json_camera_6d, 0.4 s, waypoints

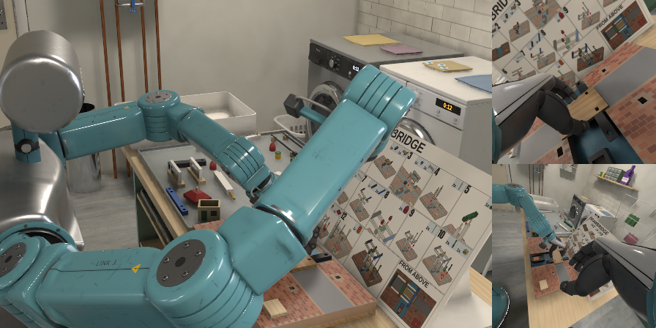R 106 40 874, -35 79 50, 39 -36 84, 38, tips 15 20 124, 21 74 126, 4 73 125. L 92 170 1201, 0 95 32, -93 12 -36, 51, tips 15 -13 124, 21 -78 125, 4 -79 125. Base. Camera 673, 1 -92 -39
{"right": {"position": [0.106, 0.040, 0.874], "rotation": [-0.848, -0.498, 0.183, 0.395, -0.362, 0.844], "gripper": 0.038, "thumb": [0.015, 0.020, 0.124], "index": [0.021, 0.074, 0.126], "middle": [0.004, 0.073, 0.125]}, "left": {"position": [0.092, 0.170, 1.201], "rotation": [0.379, 0.297, -0.876, -0.925, 0.118, -0.361], "gripper": 0.051, "thumb": [0.015, -0.013, 0.124], "index": [0.021, -0.078, 0.125], "middle": [0.004, -0.079, 0.125]}, "base": [0.000, 0.000, 0.000]}

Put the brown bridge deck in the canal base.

{"right": {"position": [0.106, 0.040, 0.874], "rotation": [-0.848, -0.498, 0.183, 0.395, -0.362, 0.845], "gripper": 0.038, "thumb": [0.015, 0.019, 0.124], "index": [0.021, 0.074, 0.126], "middle": [0.004, 0.073, 0.125]}, "left": {"position": [0.092, 0.176, 1.204], "rotation": [0.379, 0.332, -0.864, -0.925, 0.116, -0.361], "gripper": 0.036, "thumb": [0.016, -0.033, 0.121], "index": [0.020, -0.066, 0.123], "middle": [0.004, -0.073, 0.124]}, "base": [0.000, 0.000, 0.000]}
